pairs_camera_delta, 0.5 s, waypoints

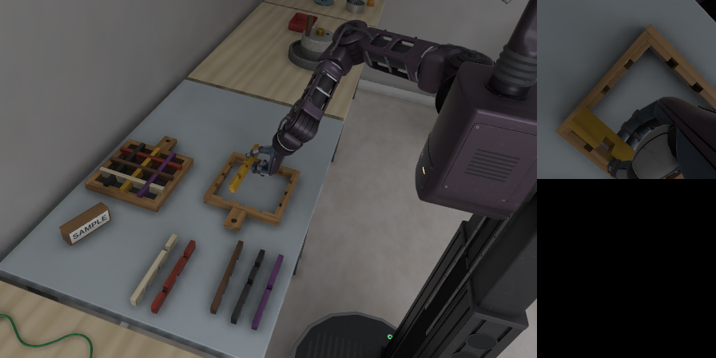R -45 -50 1137, -90 4 44, 30 78 54, 19, tips 13 24 104, 20 56 105, 5 55 105, -8 33 49, -17 31 48. Base. Camera 1653, 10 -74 -67

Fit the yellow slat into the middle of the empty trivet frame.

position x=-3 y=+14 z=+12 rotation rx=+0.7 ry=-2.3 rz=+0.4 grip=-15 thumb thumb_x=+2 thumb_y=+18 thumb_z=-6 index index_x=-1 index_y=-8 index_z=-2 middle middle_x=+0 middle_y=-9 middle_z=-4 ring ring_x=+0 ring_y=+0 ring_z=-1 little little_x=+1 little_y=+0 little_z=+0 | base forward=+0 left=+0 turn_left=+0.0
